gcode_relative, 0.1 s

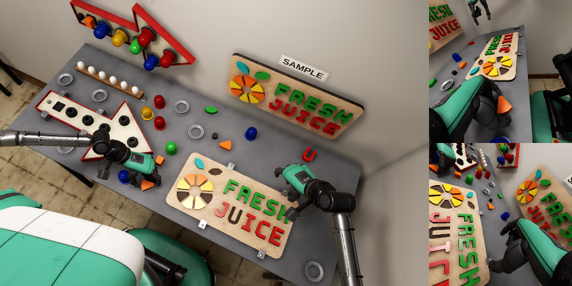R 478 -291 143, 0 0 -100, 64 77 0, 44, tips 15 6 125, 15 87 126, 7 43 74, -10 40 66, -21 39 60. L 320 113 22, -29 -18 -94, -49 87 -2, 36, tips 15 -12 124, 15 -82 125, 6 -43 74, -10 -40 66, -22 -39 60. Base. Camera 158 -150 960, 39 12 -91, 43 -90 7

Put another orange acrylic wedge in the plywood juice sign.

T1 G91 G1 X0.0 Y0.0 Z0.0 A0.0 B0.0 C0.0 S43.8
T2 G91 G1 X0.4 Y-0.2 Z-1.0 A0.0 B0.0 C0.0 S36.2
